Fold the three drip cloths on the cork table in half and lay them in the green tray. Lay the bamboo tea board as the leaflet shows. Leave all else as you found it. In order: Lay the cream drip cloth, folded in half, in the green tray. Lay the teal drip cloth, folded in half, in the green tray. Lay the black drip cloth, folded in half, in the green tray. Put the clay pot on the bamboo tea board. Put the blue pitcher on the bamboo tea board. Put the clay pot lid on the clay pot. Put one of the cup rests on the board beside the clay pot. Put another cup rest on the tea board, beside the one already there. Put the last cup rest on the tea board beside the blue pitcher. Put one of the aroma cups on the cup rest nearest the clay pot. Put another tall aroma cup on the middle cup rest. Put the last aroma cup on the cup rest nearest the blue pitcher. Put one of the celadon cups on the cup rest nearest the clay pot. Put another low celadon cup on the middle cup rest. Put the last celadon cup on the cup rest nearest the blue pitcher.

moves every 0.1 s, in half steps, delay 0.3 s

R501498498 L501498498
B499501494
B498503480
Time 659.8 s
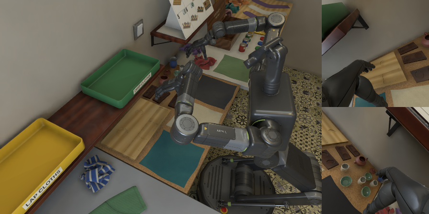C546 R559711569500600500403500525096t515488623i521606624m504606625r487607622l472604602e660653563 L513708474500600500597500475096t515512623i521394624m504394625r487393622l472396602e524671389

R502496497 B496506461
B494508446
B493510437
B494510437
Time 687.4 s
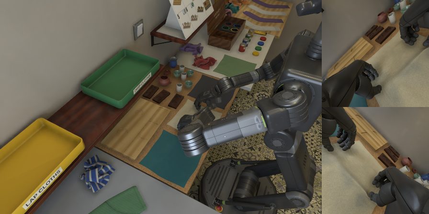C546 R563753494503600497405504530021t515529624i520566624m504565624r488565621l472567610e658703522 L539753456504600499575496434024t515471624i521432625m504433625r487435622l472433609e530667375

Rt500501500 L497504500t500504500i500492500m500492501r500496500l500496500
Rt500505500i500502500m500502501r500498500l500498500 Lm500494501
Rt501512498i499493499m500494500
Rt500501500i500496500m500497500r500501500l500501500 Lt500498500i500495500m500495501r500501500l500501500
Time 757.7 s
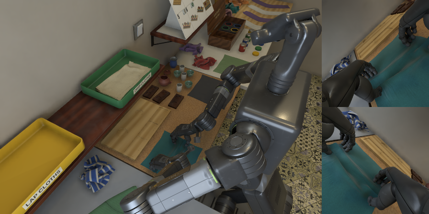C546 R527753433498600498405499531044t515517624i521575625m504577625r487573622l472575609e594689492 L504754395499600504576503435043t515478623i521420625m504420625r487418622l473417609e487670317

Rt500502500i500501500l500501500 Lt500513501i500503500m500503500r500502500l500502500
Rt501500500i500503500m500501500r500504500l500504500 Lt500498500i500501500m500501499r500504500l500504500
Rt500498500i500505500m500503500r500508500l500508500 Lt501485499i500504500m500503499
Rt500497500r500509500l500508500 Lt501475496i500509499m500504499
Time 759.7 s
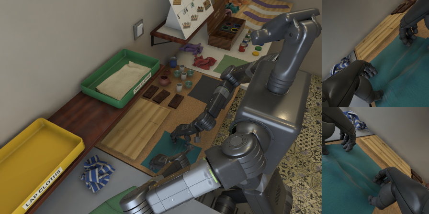C546 R527753433498600497405499531041t515520624i521574625m504577625r488571622l472574609e595690492 L504753396500600503576502435049t515485624i521421626m504422625r487421621l472420609e486670317

Rt500501500i500499500r500499500l501499500 Lt503474494i500512498m500507499r500503500l500503500
Rt501507500i500495500m500499500r500495500l501495500 Lt501488497i500507499m500506500r500505500l500505500
Rt501515498i500492499m500497500 L502504497500500500500t500501502i500504500r500506500l500506500
Rt502520496i500491498m500496499 Lt499507504i500501501m500503501r500506500l500506500
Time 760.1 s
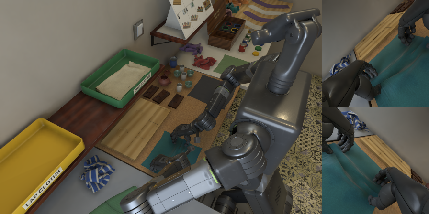C546 R527753433497600498405498531042t515519624i521576625m504576625r487576622l472578609e594690492 L504754395500600503576502435021t516465621i521431624m504427624r487427621l472425609e487670317

Rt502517497m500496499r500498500l500498500 Lt499508503i500500501r500505500l500505500
Rt501505499i500497500m500496500r500497500l500497500 Lt499506502r500504500l500504500
Rt499496502i500501501r500496500l500497500 L502506497t499505501m500503500r500503500l500503500
Rt499494502l500497500 Lt499505501i500499500
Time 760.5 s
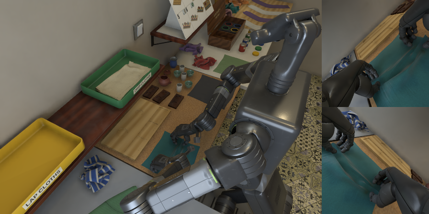C546 R527754433497600498405498531022t516533622i521567624m504574624r488570622l473572609e595690492 L504754395499600504576503435014t516462622i521435624m504431624r487434621l472432609e487670317

Rt499495502 Lt499506501i500498500m500501500l501500500
Rt499493502i500503501m500499501r500502500l500502500 Lt499509502i500496501m500498501r500496501l500496500
Rt499490502i500505501m500500501r500505500l500505500 Lt499512502i500494501m500496501r500491501l500491500
Rt499489502i500505501r500506500l500506500 Lt499513502i500493501m500495501r500491500l500491500
Rt499488501i500505500 Lt499514502i500493501m500495501
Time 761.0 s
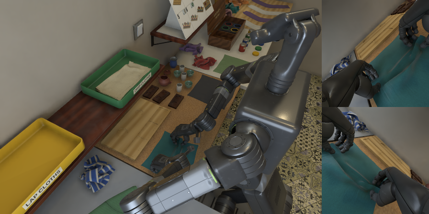C546 R527754433496600498405497531021t516533622i521566624m504572624r488566622l473568609e595690492 L504754396499600504576503435016t516465622i521435624m504433624r487438621l472436609e487670317

Rt499487501i500503500 Lt499514502i500494500m500495501
Rt500487502i500501500 Lt499515502i500495500
Rt500488502 Lt499516502i500496500m499496501
Rt500496501r500496500l500496500 Lt499509502i500499500m499498501r500502500l500502500
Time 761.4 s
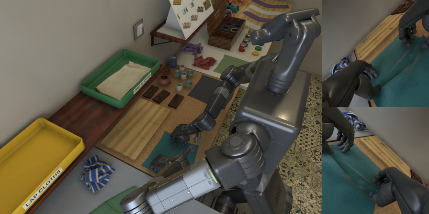C546 R527754433496600498405497531028t515529623i521571625m504572625r488572622l473574609e595690492 L504754395499600504576503435024t515470623i521431625m504430625r487429622l473426609e487670317

Rt500506499i500495499m500498499r500494500l500494500 Lt500498501i500504500m500501500r500505500l500505500
Rt501516497i500491498m500495499 Lt501489498i500509499m500504499
Rt502520494i500488497m500494498 Lt502481495i500512498m500506499
Rt502517495m500494499r500498500l500498500 Lt501486496m500506499r500502500l500502500
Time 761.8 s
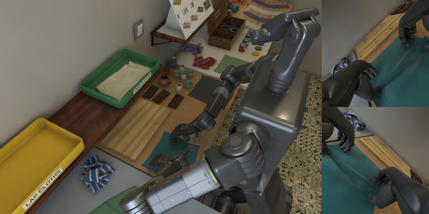C546 R526753433497600498405497532032t515525624i521572625m504572625r488572622l473574609e594690492 L504754396499600504576503435031t515473623i521426625m504428625r487428621l473426609e487670317

Rt500504499i500497500r500497500l500497500 Lt500496499i500503500r500503500l500503500
Rt499495503i500502502m500497501r500496500l500497500 Lt498519505i500493502m500498502r500496500l500497500
Rt499491504i500503502l500497500 Lm500497502
Rr500497499l500497500 Lt499515503i500492502
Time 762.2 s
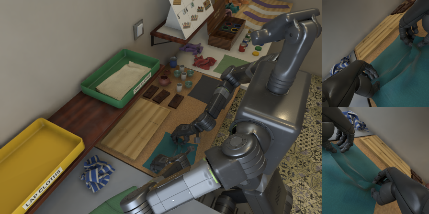C546 R527754433497600498405497531006t517543619i521561623m505568623r488567622l473568609e595690492 L504754395499600504576503435008t517457620i521437624m504432624r487433621l473431609e487670317

Rt499495502r500497500l500497500 Lt500512502i500494501m500497502l500498500
Rt499496502i500502501 Lt500512501m500497501
Rt499495502r500499500 Lt500512502i500495500m500496501
Rr500499500l500499500 Lt500513502
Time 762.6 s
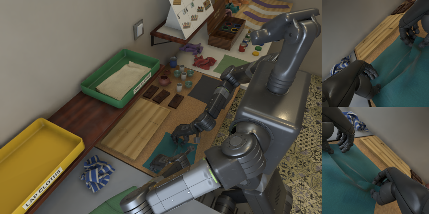C546 R527754433496600498405497531013t516536622i521562624m505566624r488562622l472565610e595690492 L504754395499600504576503435021t515468623i521432625m504432625r487430621l473428609e487670317

Rm499498500l500499500 Lt499512502
Rr500499500l500499500 Lt499509502m500498501r500501500l500501500
Rr500500499 L504500495t500503501i500501500m499500500r500505500l500504500
Ri500501501m500500501r500503500l500503500 L505492494t500492498i500507499m500503499
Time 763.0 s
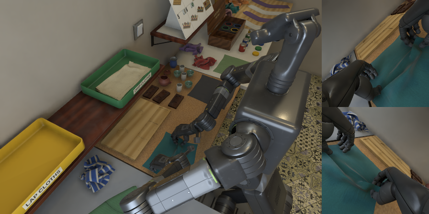C546 R527754433496600498405497531013t516536623i521563625m505566625r488560622l472562609e595690492 L504754396499600504576503435028t515472623i521428625m504431625r487429621l472428609e487670317

Rt500497501i500501500r500501500l500501500 L504482495500500500500t501482495i500512498m500506498l500504500
Rt500503499i500498499m500499500r500499500l500499500 L501476498t502480494i500511497m500506498r500502500
Rt501512496i500493498m500496499 L500476503t501490497i500505498m500503499r501500500l500501500
Rt502522491i500488496m500494498 L500480503t500506502i500498501m500499501r500499500l500499500
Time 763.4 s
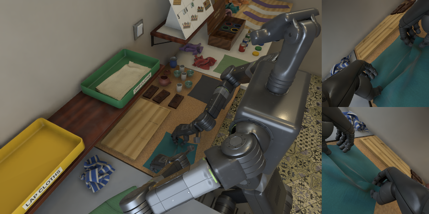C546 R527754433496600498405497531012t516536623i521562625m504565625r488560621l472562609e595690492 L504753395500600503576502435029t515473624i521429625m504431625r487433621l472431609e487670316

Rt503527487i499485494m501492497 L500486503t498520505i500491503m500494502r500495500l500495500
Ri499487495m501493498r500499500 L502492501502500501500t498520505i500491503m500493502r500495500l500494500
Ri499486495l500499500 Li500494501m500495501r500496500
Rt503520490m500494498r500498500 Lt500506501
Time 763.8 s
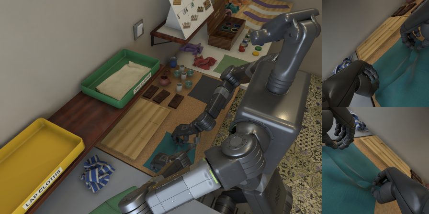C546 R527754433496600498405497531001t516544621i521558624m504563624r488559621l472561609e595690492 L504749395500600504576503435006t517457620i521438623m504436624r488434621l472432609e486668315

Rt503518491i500486495m500494498l500498500 L500500500
Rt502516493i500487496m500495499r500498500 Lt500503500i500498500m500498500r500498500l500498500
Rt502514494i499488496l500498500
Rt501513495 Lt500502500r500498500
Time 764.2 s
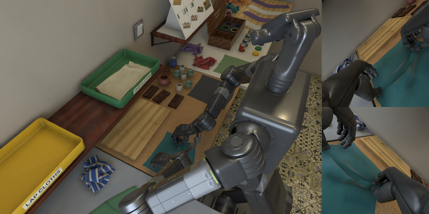C546 R527754433496600498405497531000t516546620i521559624m505560624r488558621l472560609e595690492 L505748395499600505576504435033t515477624i521429626m504429625r487429621l472427609e486668315

Rt501511496i499490497r500498500l500498500
Rt501510496m500496499 L502498501t500502500i500498500m500498500r500497500l500497500
Rt501509496i500491497 L503498500
Rt501511495i500489496 Lt500503500i500497500m500497500r500497500l500497500
L503500500t500503500i500497500m500497500r500498500l500498500
Rt502517492i499487495m500494498 L504500501r500498500l500498500
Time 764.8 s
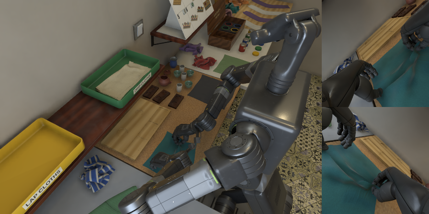C546 R527754433496600498405497532000t516545621i521559625m504560624r488555621l472557609e595690492 L505748395499600505576504435039t515480624i521426626m504426626r487425622l472423609e486668315

Rt502519491i499485495 L504500501t500504500i500497500m500497500r500497500l500497500
Rt503523488i499483493m500492497 L504498501
Rt504525486i499482492l501499500 L504498498t501504500i500496500m500496500r500496500l500496500
Rt504526486i499481492m500491496r500499500 L506498499l500498500
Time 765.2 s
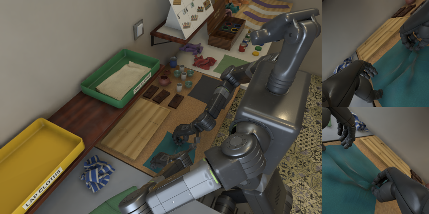C546 R527754433496600498405497531000t516545621i521558625m504559625r488555621l472557609e595690492 L505748395499600505576504435045t514483624i521423626m504423626r487423622l472420609e487668315

L504500498t500504500i500496500m500496500r500496500l500496500e496498505
Ri498481492 L506500499t500503500
Rm501491496r500499500l500499500
hold
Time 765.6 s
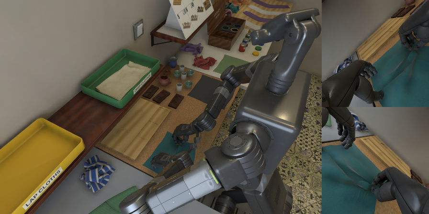C546 R527754433496600498405497531000t517546621i523558625m504559625r488555621l473556609e595690492 L506748394499600505576504435053t515487624i521419626m504419626r487419622l472417609e487669315

Rt503525486r500499500
Ri497480492
Lt500501500i500499500m500499500r500499500
L499502502
Rt505526486 L502506501
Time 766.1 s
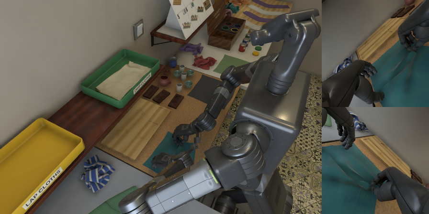C546 R527754433496600498405497531000t516547621i523558625m504558624r488553621l473555609e595690492 L507748394499600505576504435057t515489624i521417626m504417626r487416622l472414609e486668315

Rl500499500 L502514501t500501500i500499500m500499500r500499500l500499500
Rr500499500 L502520501
Ri500479491m501491496 L502522501t500501500i500498500m500499500r500499500l501499500
L502520501t500501500i500499500l501499500
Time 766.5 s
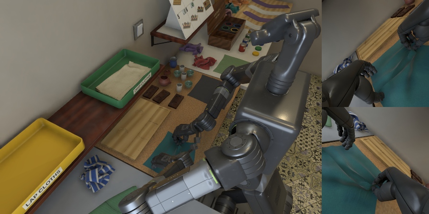C546 R527753433496600498405497531000t514547621i520558625m504558624r488553621l473555609e595690492 L507749394499600505576504435059t515490624i521416626m504416626r487416621l472414609e486669315

L502516501t500501500i500499500m500499500r500499500
L499510502
L500510500
hold
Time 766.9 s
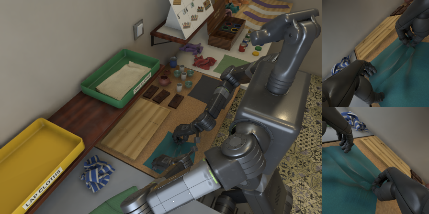C546 R527753433496600498405497531000t513547621i518559626m504558624r488552621l473554609e595690492 L507753394499600504576503435061t515491624i521415626m504415626r487415621l473412609e487671316

hold
L500510497t502498500m500501500r500501500
Lt501494500i500502500r500506500l500506500
Lt502487500i500506500m500504500
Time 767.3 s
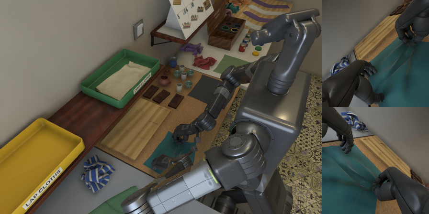C546 R527753433496600498405497532000t513547621i518559626m504558624r488552622l473554609e595690492 L507753395500600504576503435063t514492624i521415626m504415625r487414621l473412609e487671316

Lt502480498i500509499m500506499
L498510499500500503500i500508499r500503500l500502499
Lt502479498i500508499m500506499r500504500l500504500
Lt502486499i500504500m500505500r500505500l500505500
Lt502492500i500501500m500503500r500503500l500503500
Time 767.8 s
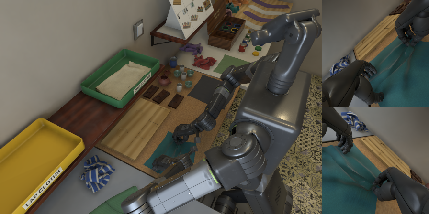C546 R527753433496600498405497532000t513547621i518559626m504558624r488552622l473554609e595690492 L508753394500600504576502435055t514489624i521420625m504418625r487420622l473418610e487671316

Lt501501501i500497501m500499501r500499500l500499500
Lt501506501i500494501m500497501r500496500l500496500
Lt501507501r500496500l500495500
Lt501508501i500496500m500498500
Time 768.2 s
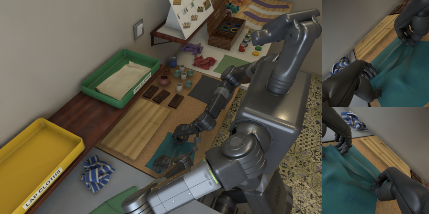C546 R527753433496600498405497532000t513547621i518559626m504558624r487552622l473554609e595690492 L508754394500600504576502435038t514478623i521427625m504424625r487424622l473423609e487671316

Lt501507501
Lt501508501
Lt501506501i500502500m500502500r500501500l500502500
hold
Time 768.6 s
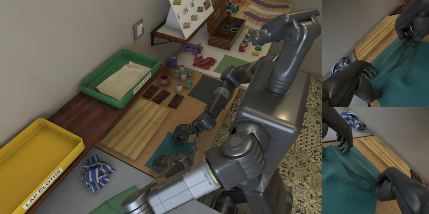C546 R527753433496600498405497532000t513547621i518559626m504558624r488552622l473554609e595690492 L507753395499600504576503435046t514482624i521421626m504421625r487421622l473418609e487671317

Lt501504501i500501500m500501500l500501500
Lt501500500i500501500r500505500l500505500
Lt501493499i500504499m500502499r500506500l500506500
Lt501498500i500504500m500504500r500503500l500502500
Lt501492499i500505499m500503499r500503500l500503500
Lt502479496i500510498m500506499r500503500l500503500
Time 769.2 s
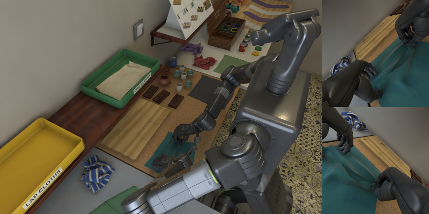C546 R527753433496600498405497532000t513547621i518559626m504558624r488552622l473554609e595690492 L507753395499600504576503435046t514483624i521422626m504422625r487422622l473420609e487671317

Lt503468491i499516496m500508498r500504500l500504500
Lt504468490i499515497m500508498l500503500
Lt502484494m500507499r500505500l500505500
Lt500501502i500503500m500504501r500506500l500506500
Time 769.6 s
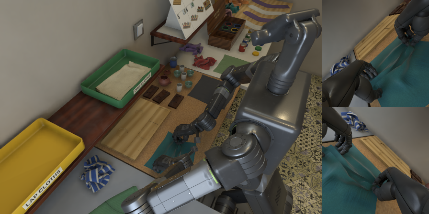C546 R527753433496600498405497532000t513547621i518559626m504558624r487552622l473554609e595690492 L508754394500600504576502435036t514478623i521429624m504426624r487427622l473426609e487671316

Lt500507504i500501501r500506500l500506500
Lt499509504i501500501r500505500l500505500
Lt499508503m500501501r500504500l500504500
Lt499507502i500498501m500500501r500501500l500501500
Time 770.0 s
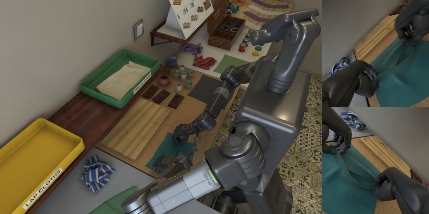C546 R527753433496600498405497532000t513547621i518559626m504558624r487552622l473554609e595690492 L507754395499600504576504435002t517454617i520439623m504435623r487433622l473431609e488672317

Lt499510503i500494502m500497502r500496500l500496500
Lt499514504i500492502m500495502r500492500l500492500
Lt499514503i500491501m500494501r500493500l500492500
Lt500515502i500492501m500494501
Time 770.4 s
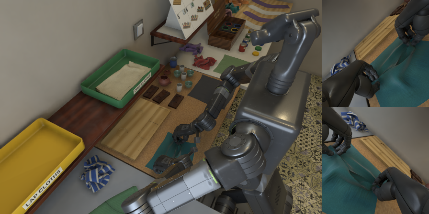C546 R527753433496600498405497532000t513547621i518559626m504558624r487552622l473554609e595690492 L507754395498600505576504435009t516461621i521439624m504436624r487438622l472436609e488672316

Lt500516502i500494501l500498500
Lt500516503m500497501
Lt500515502
Lt500515502i501498500
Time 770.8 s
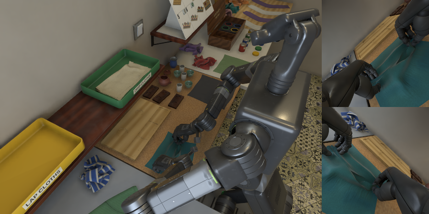C546 R527753433496600498405497532000t513547621i518559626m504558624r488552622l473554609e595690492 L507754395499600505576504435021t515467622i521431625m504431625r487430622l472428609e488672316

Lt500516502i500501500
Li500502500
Lt500507502r500502500l500503500
Lt500498500i500504499m500502499r500505500l500505500
Lt501489498i500507498m500505499l500505500
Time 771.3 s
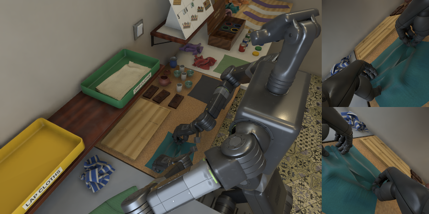C546 R527753433496600498405497532000t513547621i518559626m504558624r488552622l473554609e595690492 L507753395499600505576504435031t515474623i521428626m504429625r487430622l472427609e487671317

Lt502480494i500512497m500508498
Lt503472490i499515496m500509498l500502500
Lt503476490i499513496m500509498r500502500l500503500
Lt501488495r500504500l500504500
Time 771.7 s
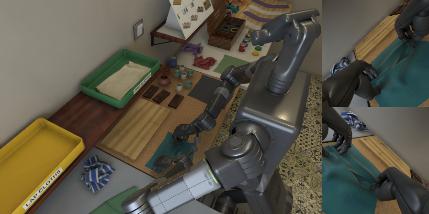C546 R527753433496600498405497532000t513547621i518559626m504558624r487552622l473554609e595690492 L507754395499600504576503435022t515470623i521434624m504431625r487435622l472432609e488671316

Lt501493498i500508498m500504500r500505500l500504500
Lt500499500i500505499m500502500l500504500
Lt500501502i500504500m500501501r500503500l500503500
Lt500503502i500503500r500503500l500503500
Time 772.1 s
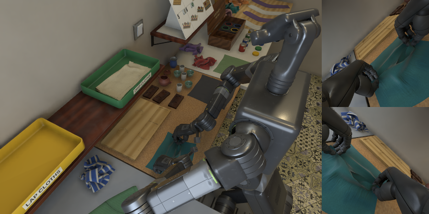C546 R527753433496600498405497532000t513547621i518559626m504558624r487552622l473554609e595690492 L507754395499600505576504435001t516455619i520440623m504439623r487438622l472436609e488672316

Lt500499500i500505499m500502500
Lt501495499i500506499m500503500r500502500l500502500
Lt501491496i500508498m500504499
Lt502484493i500512496m500506498r500501500
Lt503479489i499515494m500507497r500502500l500502500
Lt503477487i499516493m501507497
Lt503476487i499517493m501507497
Lm501507497r500501500
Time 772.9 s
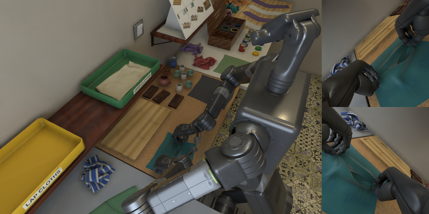C546 R527753433496600498405497532000t513547621i518559626m504558624r487552622l473554609e595690492 L507754395498600505576505435000t516457621i521442624m504442624r487443622l472441609e488672316

Li500518493m500508497
Lt503476487l500501500
Lr500501500
Lt503475487
Li499519493m501508497
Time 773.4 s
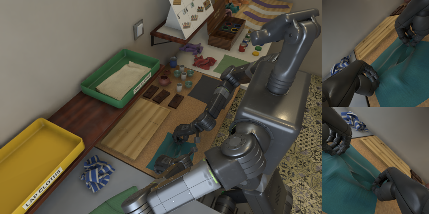C546 R527753433496600498405497532000t513547621i518559626m504558624r487552622l473554609e595690492 L507754395498600505576504435000t516456621i521441624m504443624r487445622l472443609e488672316

Ll501501500
Lr500501500
Lt502474486i496519492m500508497r500502500l500502500
hold
Li497520492
Lt504474486
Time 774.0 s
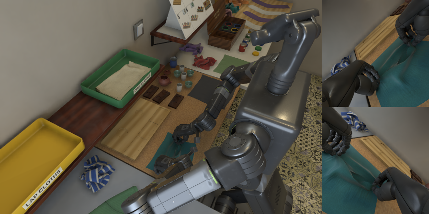C546 R527753433496600498405497532000t513547621i518559626m504558624r487552622l473554609e595690492 L507754395498600505576505435000t518456621i524442625m504444624r487447622l473445609e488672316

R503506502 L499504494
R503500502 L499498494m501507497
R503490502 L498490496t504474486
R503480502500500500500 L498478499i504521492m501508497
